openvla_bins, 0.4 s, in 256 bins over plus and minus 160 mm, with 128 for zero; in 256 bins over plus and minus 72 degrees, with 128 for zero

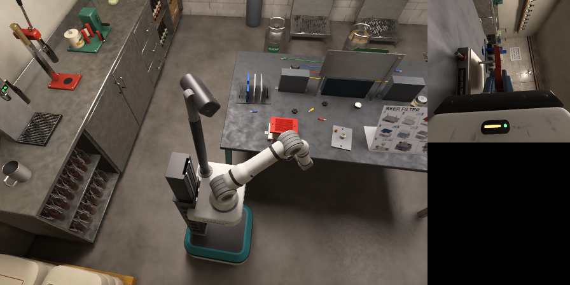R 428 -45 1639, -47 -74 49, -6 -53 -85, 14. Base. Camera 1493, -6 -53 -85

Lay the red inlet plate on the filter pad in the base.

129 134 137 128 128 128 0 128 128 128
